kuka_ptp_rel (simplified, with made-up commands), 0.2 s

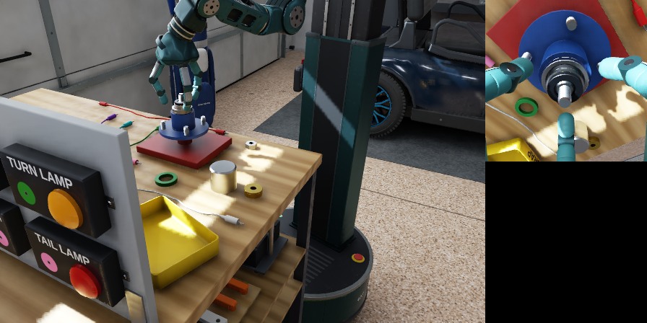R joints 3 13 98 -29 -84 -135, 490 -77 977, -1 0 -100, -61 79 0, 69, tips 0 -43 153, 37 22 152, -37 21 152. Torso joints 835. Base. Camera 1040 665 1308, -63 -61 -49, -70 72 0

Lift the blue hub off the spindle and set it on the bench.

PTP_REL {A1 0.01, A2 -0.70, A3 -3.53, A4 -0.31, A5 3.68, A6 2.12}
GRIP(69.7)
